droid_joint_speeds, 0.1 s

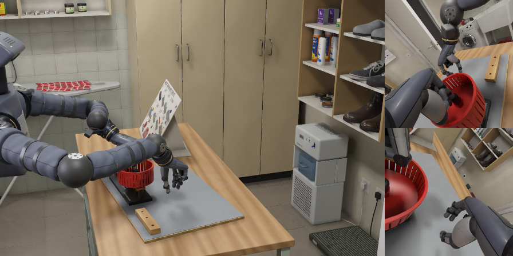R joints 83 46 -87 88 87 -50 -3, 616 -169 80, 0 0 -100, 71 71 0, 30, tips 15 24 124, 24 69 125, 6 70 125, -10 40 66, -21 39 60. L joints 72 23 -80 119 29 -71 69, 495 -74 129, 23 -23 -95, -83 46 -31, 0, tips 21 -44 80, 17 -48 124, 6 -44 75, -10 -40 67, -22 -39 60. Torso joints 683. Base. Camera 399 -1708 828, 18 93 -32, 98 -19 -1

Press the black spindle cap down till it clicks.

[0.00, 0.02, 0.00, 0.04, -0.02, 0.00, 0.02, 0.68, 0.000, 0.000, 0.000, 0.000, 0.000, 0.000, 0.000, 0.000, 0.000, 0.000, 0.000, 0.000, 0.000, 0.000, 0.000, 0.11, -0.05, 0.11, 0.03, 0.15, -0.12, -0.03, 1.00, 0.000, 0.000, 0.000, 0.000, 0.000, 0.000, 0.000, 0.000, 0.000, 0.000, 0.000, 0.000, 0.000, 0.000, 0.000, 0.002, 0.000, 0.000, 0.00]
